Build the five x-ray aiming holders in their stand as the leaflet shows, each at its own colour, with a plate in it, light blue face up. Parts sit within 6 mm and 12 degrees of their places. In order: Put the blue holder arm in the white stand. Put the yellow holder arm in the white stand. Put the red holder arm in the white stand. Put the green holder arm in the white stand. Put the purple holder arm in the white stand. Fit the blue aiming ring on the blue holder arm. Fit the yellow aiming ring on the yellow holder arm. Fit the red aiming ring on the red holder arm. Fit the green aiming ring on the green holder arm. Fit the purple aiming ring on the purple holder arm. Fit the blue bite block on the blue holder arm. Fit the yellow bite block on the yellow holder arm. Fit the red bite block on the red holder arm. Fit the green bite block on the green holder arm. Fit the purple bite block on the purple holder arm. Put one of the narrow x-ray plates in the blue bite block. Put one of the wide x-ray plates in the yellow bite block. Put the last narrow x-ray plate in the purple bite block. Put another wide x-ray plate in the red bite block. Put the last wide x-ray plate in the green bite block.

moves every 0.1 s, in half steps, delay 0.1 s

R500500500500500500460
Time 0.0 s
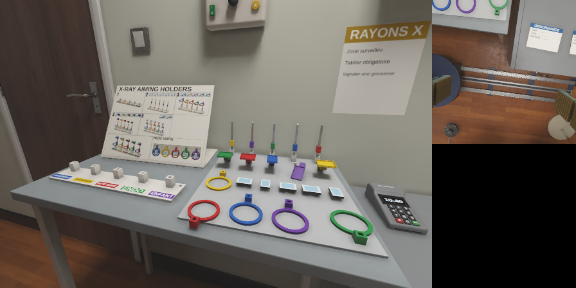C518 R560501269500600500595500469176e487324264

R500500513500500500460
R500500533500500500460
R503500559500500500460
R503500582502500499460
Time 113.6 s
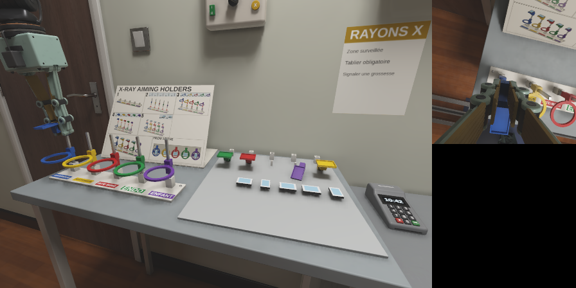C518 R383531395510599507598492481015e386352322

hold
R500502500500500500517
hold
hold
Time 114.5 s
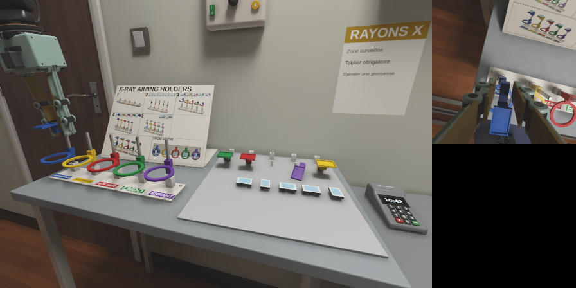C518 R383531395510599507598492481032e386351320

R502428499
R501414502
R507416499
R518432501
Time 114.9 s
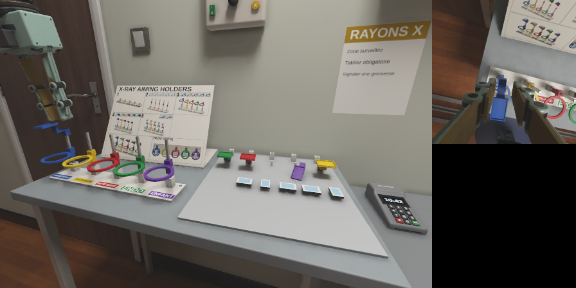C518 R383513395510599507598492481032e388346306

R547466502
R574492501498502501500
R594510500
R604514497500502500500
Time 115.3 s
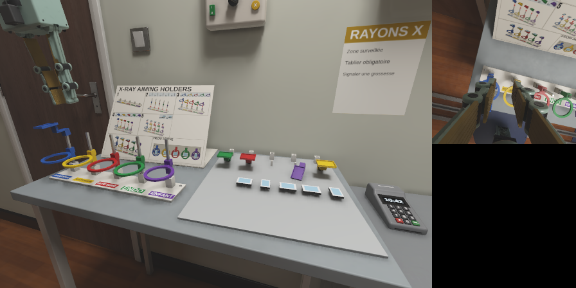C518 R395509395508599507598493481032e395345303

R607516498
R610518498500502497500
R607518498500502497500
R607518498
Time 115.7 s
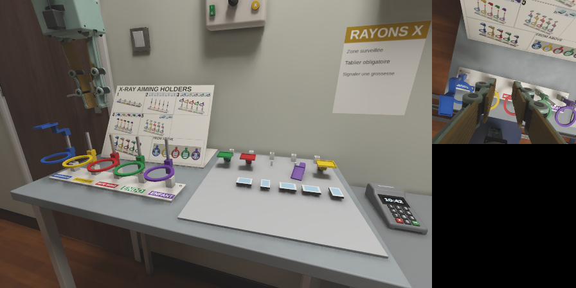C518 R419512395506600507598496480032e404346306

R609518497499502496500
R608518499499504496500
R608518499
R610516498499502496500
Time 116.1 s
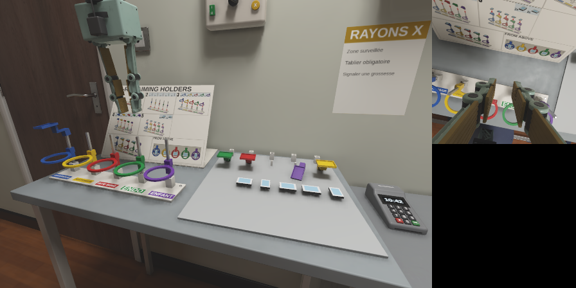C518 R445516394504600506598497479032e415348310

R609516497
R608518499499502496500
R608518499
R610518498499502496500
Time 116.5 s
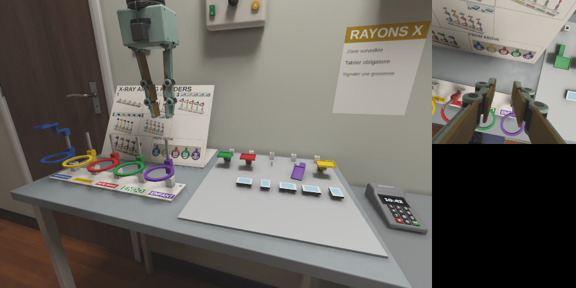C518 R466519394503600506597498478032e427352315

R609518497500502497500
R608518499
R608518499501502494500
R608520499499504496500
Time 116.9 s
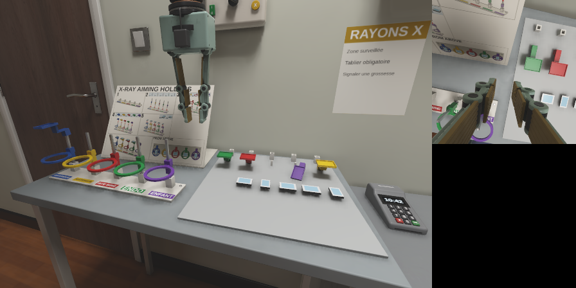C518 R490523393502600506597499477032e441357319

R610520498
R610518498500502497500
R609518497
R608518499500502497500
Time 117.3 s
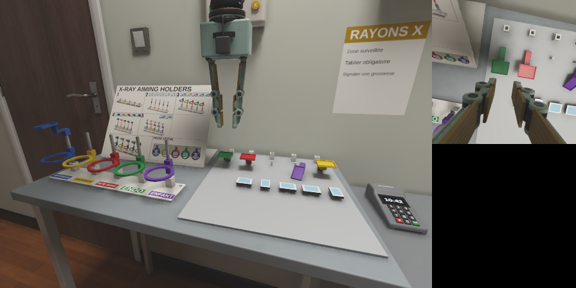C518 R513527393501600506597500475032e456364322

R607520501
R607520498499502496500
R607524498
R607528498500502497500
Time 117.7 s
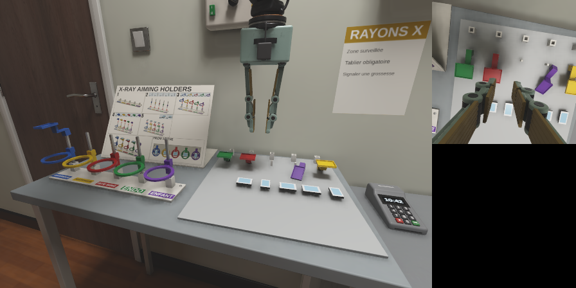C518 R537531392500600505597501474032e471374325

R606534499
R604538500
R601542500
R597546501502502496500
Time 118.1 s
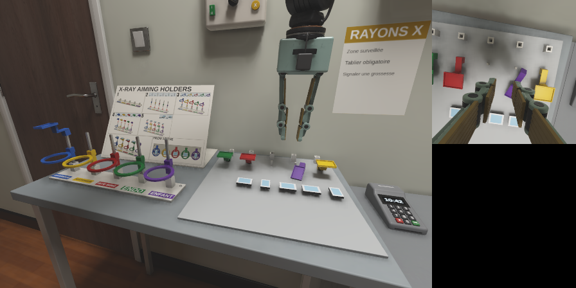C518 R560538391499600505597502474032e487386328

R586546499
R570542499
R548532500
R531522501501500494500
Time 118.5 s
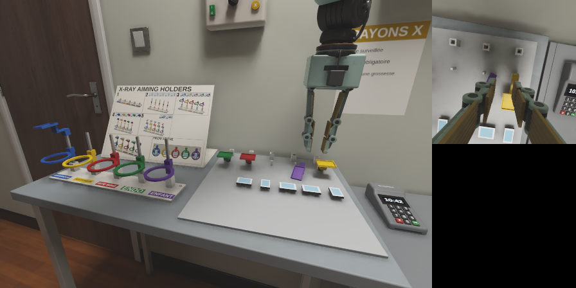C518 R577547391499600505596502473032e499398330

R514510502
hold
hold
R500520503
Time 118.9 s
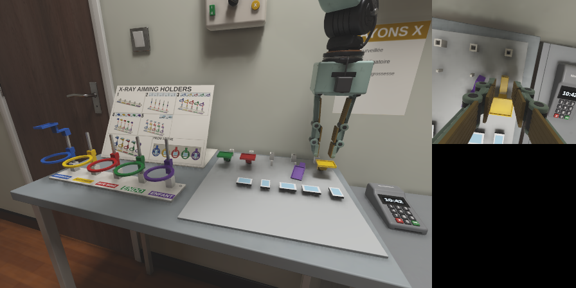C518 R580549391501600505596501473032e500398330

R500538503499502498500
R500548503
R500540503
R501530502
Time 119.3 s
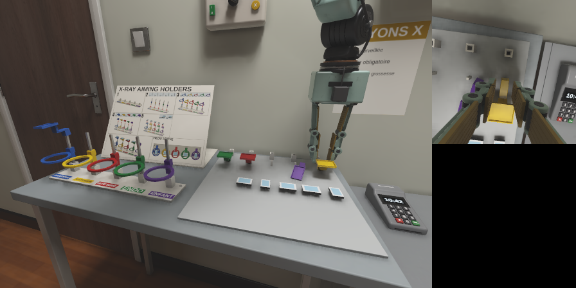C518 R580558392501600504596500472032e502403332

R500520500
R500510500
hold
hold
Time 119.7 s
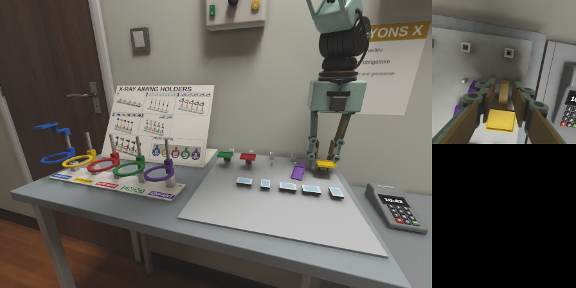C518 R580560392502600505596500472032e503404333

R500500500500500500468
R500500500
hold
hold
hold
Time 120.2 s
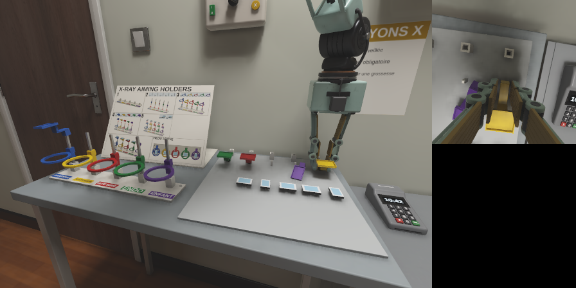C518 R580560392502600505596500472016e503404333

hold
hold
hold
R500482500497500500500
R498466501494500502500
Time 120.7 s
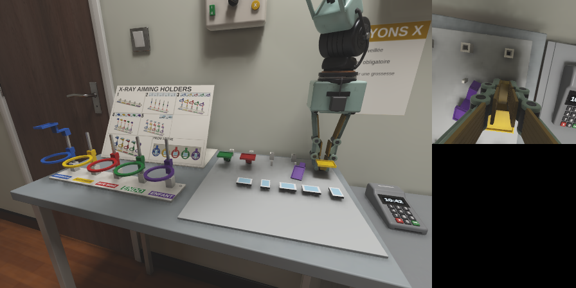C518 R580560392501600504596500472015e502404333

R490464500
R478474502497500502500
R454472500
R430466498
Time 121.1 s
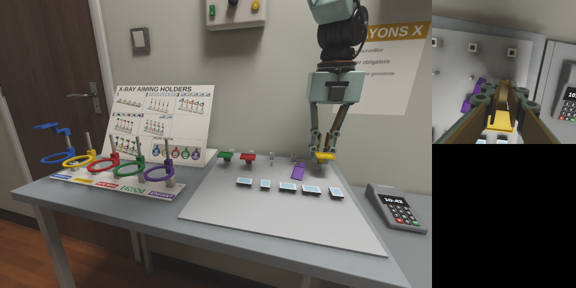C518 R575552392501600502596500472015e498399333

R412462497
R402462498
R396464497
R396466497
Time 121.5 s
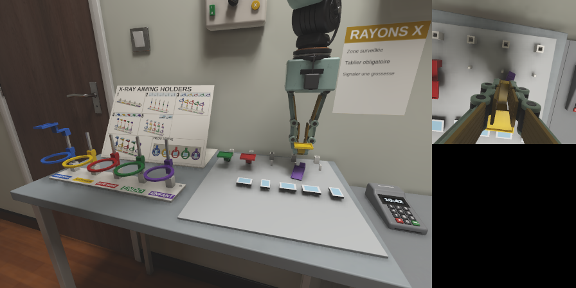C518 R557545392503600503596498472015e483384330

R396466497496498505500
R395466498
R395468498
R395468498
